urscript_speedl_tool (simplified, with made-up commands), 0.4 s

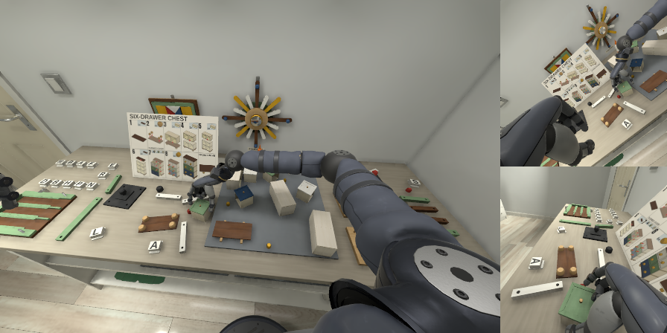R -184 520 368, -17 88 -45, -94 -1 35, 48, tips 15 4 125, 15 90 125, 7 44 74, -10 40 65, -22 40 58. L -382 214 142, 0 100 1, -17 1 -99, 6, tips 15 -32 124, 16 -62 125, 6 -44 74, -10 -40 66, -21 -39 60. Base. Head -26 42. Camera 580, 0 66 75, 100 0 0

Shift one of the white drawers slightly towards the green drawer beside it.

right: speedl(in_tool([0.009, -0.002, -0.054, 0.00, 0.00, 0.00]), a=5)
right: rq_move(128)
right: set_thumb([0.000, 0.000, 0.000])
right: set_index([0.000, 0.000, 0.000])
right: set_middle([0.000, 0.000, 0.000])
right: set_ring([0.000, 0.000, 0.000])
right: set_little([0.002, -0.003, 0.003])
left: speedl(in_tool([0.000, 0.000, 0.000, 0.00, 0.00, 0.00]), a=5)
left: rq_move(238)
left: set_thumb([0.000, 0.000, 0.000])
left: set_index([0.000, 0.000, 0.000])
left: set_middle([0.000, 0.000, 0.000])
left: set_ring([0.000, 0.000, 0.000])
left: set_little([0.000, 0.000, 0.000])
set_base([0.000, 0.000, 0.000])
set_head([0.00, 0.00])
